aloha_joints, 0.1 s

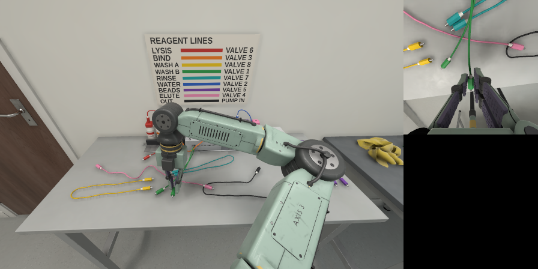R joints 43 99 -73 123 115 -99 -93, 552 133 924, -15 1 -99, -5 -100 0, 12. Torso joints 618. Base. Head 6 36. Camera 243 9 1364, 81 8 -58, 10 -100 0
[0.748, 1.730, -1.283, 2.144, 2.011, -1.732, -1.628, 0.10, 0.618, 0.000, 0.000, 0.000, 0.100, 0.621]

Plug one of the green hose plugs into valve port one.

[0.747, 1.732, -1.278, 2.142, 2.016, -1.735, -1.628, 0.00, 0.618, 0.000, 0.000, 0.000, 0.099, 0.623]
